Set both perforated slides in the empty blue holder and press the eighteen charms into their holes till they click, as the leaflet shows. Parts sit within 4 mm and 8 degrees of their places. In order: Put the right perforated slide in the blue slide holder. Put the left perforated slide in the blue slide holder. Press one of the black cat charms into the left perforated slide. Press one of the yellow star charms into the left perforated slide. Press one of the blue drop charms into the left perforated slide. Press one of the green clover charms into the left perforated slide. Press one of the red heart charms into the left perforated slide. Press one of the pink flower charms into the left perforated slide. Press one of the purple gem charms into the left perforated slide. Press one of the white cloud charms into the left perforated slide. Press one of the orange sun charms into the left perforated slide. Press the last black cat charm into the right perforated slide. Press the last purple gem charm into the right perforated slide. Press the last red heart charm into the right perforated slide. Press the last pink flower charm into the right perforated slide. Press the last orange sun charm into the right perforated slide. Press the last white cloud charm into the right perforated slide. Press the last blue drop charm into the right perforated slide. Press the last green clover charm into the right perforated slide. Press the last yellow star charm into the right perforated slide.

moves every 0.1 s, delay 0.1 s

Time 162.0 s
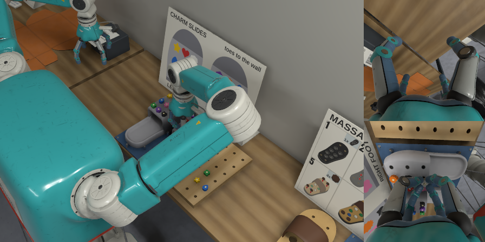C547 R499745471500600500400500502011t500489623i513500623m500513623r488500622e525668408 L422732545500600500566500425108t500561623i561500623m500439623r439500623e350676554

hold
R499499499
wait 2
R500500500r507500497
R501502500
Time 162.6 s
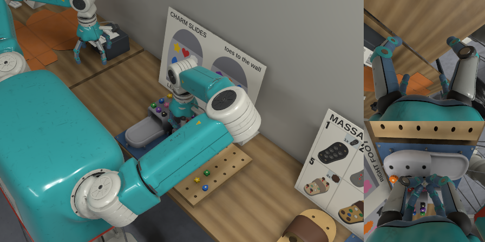C547 R498746472500600500400500503011t500488623i513500623m500513623r488500622e525668408 L422732545500600500566500425108t500561623i561500623m500439623r439500623e350676554

R501505499
R500507499
hold
R499501500
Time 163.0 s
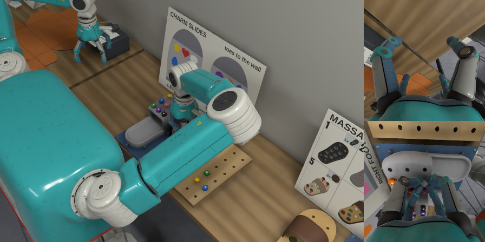C547 R499748471500600500400500503011t500488623i513500623m500513623r488500623e526669409 L422732545500600500566500425108t500561623i561500623m500439623r439500623e350676554

hold
hold
R499503499t500509495i489501495m500486492r510501495
R499508499t500515491i481500489m500478486r519500489
R499512499t500519488i475500483m500472480r524500484
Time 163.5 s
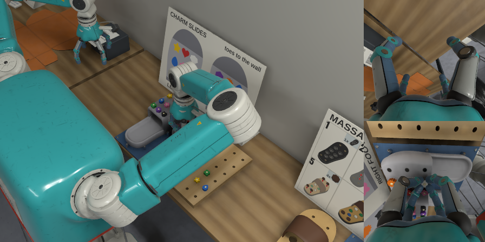C547 R499749472500600501400500503010t500489622i512500622m500513622r489500622e526670409 L421732545500600500566500425108t500561623i561500623m500439623r439500623e350676554

R500515499
R500514499i474500482m500474482r524500483
R499512499t500517489
R499504499
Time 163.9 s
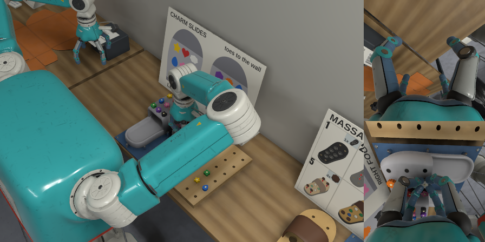C547 R499750472500600501400500503009t500490622i512500622m500512622r490500621e526670409 L421732544500600500566500425108t500561623i561500623m500439623r439500623e350676554

R499497499
R499497499
hold
hold
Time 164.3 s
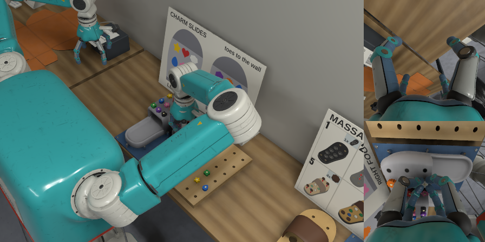C547 R499749472500600500400500503009t500490622i512500622m500513622r489500621e526670409 L422732545500600500566500425108t500561623i561500623m500439623r439500623e350676554

hold
Rt500513492i480500487m500479487r519500488
Rt500505498i493500497m500492497r507500497
Rt500499500i501500500m500501500r499500500
Rt500498500i502500500m500502500r498500500
Rt500497499i503500499m500503499r497500499
Rt500496500i503500500m500504500r497500500
Rt500494500i504500500m500505500r495500500
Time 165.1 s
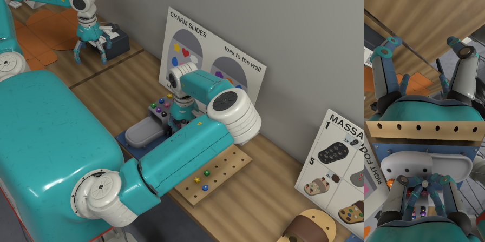C547 R499749472500600500400500503017t500486622i516500622m500516622r486500622e526670409 L422732545500600500566500425108t500561623i561500623m500439623r439500623e350676554

Rt500495501m500503501r495500501
R500498500i503500501r496500501
R500493499
R500487497
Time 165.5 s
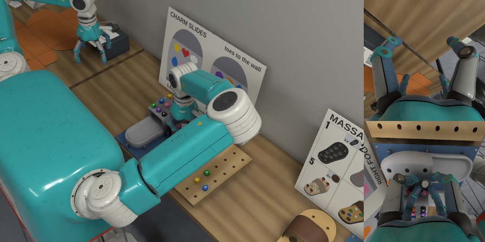C547 R499749472500600500400500503025t500481623i519500623m500519623r481500622e526670409 L422732545500600500566500425108t500561623i561500623m500439623r439500623e350676554

R504485486t500499500
R509486472500501500500m500501500
R513491461
R516496455500501500500
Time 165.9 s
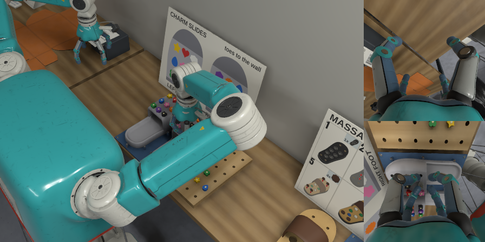C547 R503743461500600500400500503026t500480623i520500623m500520623r481500623e529666397 L422732545500600500566500425108t500561623i561500623m500439623r439500623e350676554

R516499452
R516501451499501500500
R516508454e503503453
R515516457500501500500
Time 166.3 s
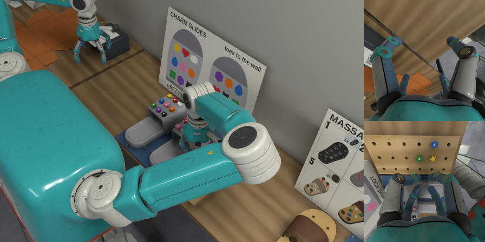C547 R511745441500600500400500505026t500480623i520500623m500520623r481500623e532667376 L422732545500600500566500425108t500561623i561500623m500439623r439500623e350676554

R511527466500501500500
R507535476
R504533488
R501526496
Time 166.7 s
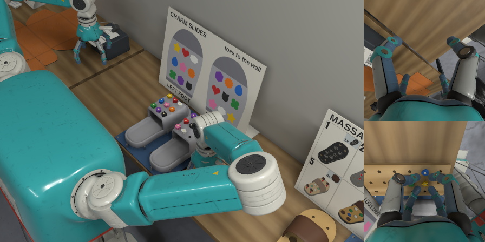C547 R515758430500600500400500506027t500480623i520500623m500520623r481500623e534674367 L422732545500600500566500425108t500561623i561500623m500439623r439500623e350676554

R500517499
R499510499
R499504499
R500501500
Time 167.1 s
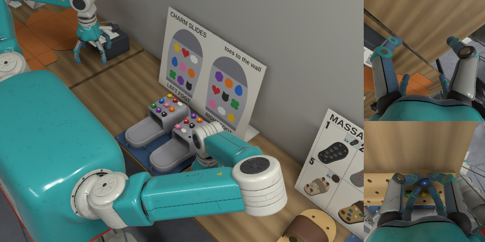C547 R515764430500600500400500506027t500480623i520500623m500520623r481500623e536676369 L422732545500600500566500425108t500561623i561500623m500439623r439500623e350676554

R500500500
hold
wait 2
Rt500504500i495500500m500495500r504500500
hold
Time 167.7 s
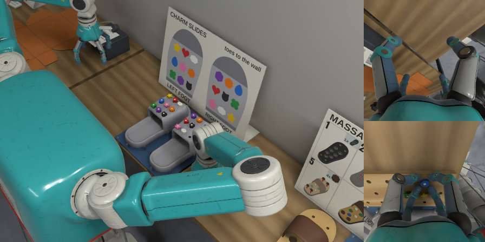C547 R515764430500600500400500506026t500480623i520500623m500520623r481500623e536677369 L422732545500600500566500425108t500561623i561500623m500439623r439500623e350676554

Rt500504500i495500500m500495500r504500500
Rt500504500i495500500m500495500r504500500
Rt500504500i495500500m500495500r504500500
Rt500504501i497500500m500497500r504500501
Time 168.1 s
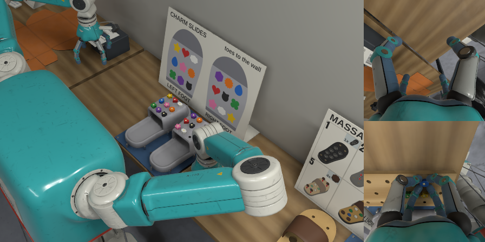C547 R515764430500600500400500506015t500486623i514500624m500515624r486500623e536677369 L422732545500600500566500425108t500561623i561500623m500439623r439500623e350676554

Ri500500499m500500499r501500500
Rt500503498i493500496m500493496r505500497
Rt500506496i487500494m500488494r510500494
Rt500505496i489500495m500489495r509500495
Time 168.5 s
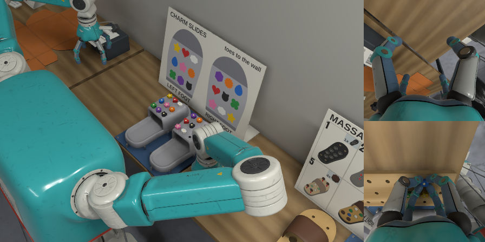C547 R515764430500600500400500506013t500487623i513500623m500514623r487500623e536677369 L422732545500600500566500425108t500561623i561500623m500439623r439500623e350676554

R499496500t500503498i492500497m500492497r506500497
R499491500
R500481501e496489495
R500470502t500504498e493484494
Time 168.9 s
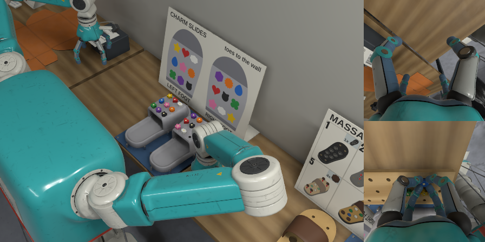C547 R514762430500600500400500506013t500487623i513500623m500514623r487500623e535676369 L422732545500600500566500425108t500561623i561500623m500439623r439500623e350676554

R500464509e493483499
R500463520500499500500e494483511
R501468531i492500496m500492496r507500496e496486525
R501479540i491500496
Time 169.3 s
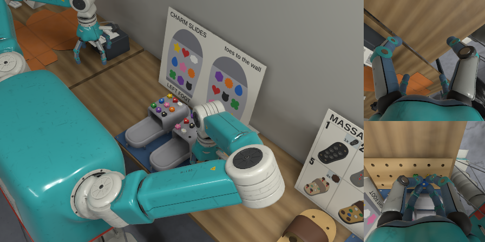C547 R515746438500600500400500505013t500487623i513500623m500514623r487500623e532667372 L422732545500600500566500425108t500561623i561500623m500439623r439500623e350676554

R501489546500499500500t500505498
R502495549
R502499548
R501499547500499500500t500505497m500491496r508500496
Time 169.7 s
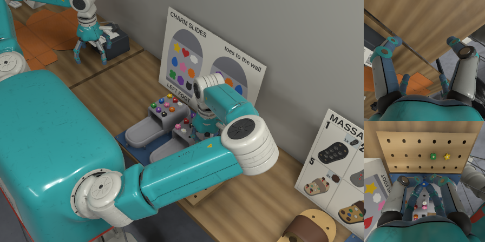C547 R515743459500600500400500504012t500487623i513500623m500513623r487500622e531668391 L422732545500600500566500425108t500561623i561500623m500439623r439500623e350676554

R501499546i491500495
R501499542
R500501530
R500505516
